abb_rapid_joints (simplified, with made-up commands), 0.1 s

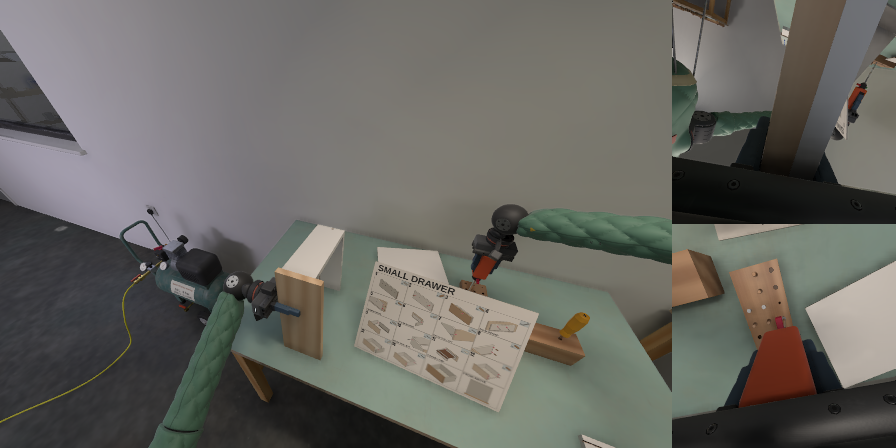R joints 95 71 -117 106 -95 68 -123, 682 -504 183, 0 0 -100, 36 93 0, 42. L joints 2 16 -6 112 110 -98 -62, 525 99 204, -35 -94 0, 93 -35 -12, 33. Torso joints 832. Base. Camera 145 -4 804, 78 0 -62, 0 -100 0
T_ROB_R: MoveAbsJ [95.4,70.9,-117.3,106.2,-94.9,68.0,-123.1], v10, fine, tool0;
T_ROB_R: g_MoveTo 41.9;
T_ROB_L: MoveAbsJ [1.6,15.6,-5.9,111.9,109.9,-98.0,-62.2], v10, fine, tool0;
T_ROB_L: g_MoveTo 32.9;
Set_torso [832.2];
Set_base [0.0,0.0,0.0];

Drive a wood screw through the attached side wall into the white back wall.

T_ROB_R: MoveAbsJ [95.2,70.8,-117.5,106.1,-95.0,67.7,-123.1], v40, fine, tool0;
T_ROB_R: g_MoveTo 31.9;
T_ROB_L: MoveAbsJ [1.6,15.6,-5.9,112.0,109.8,-98.0,-62.2], v10, fine, tool0;
T_ROB_L: g_MoveTo 0.0;
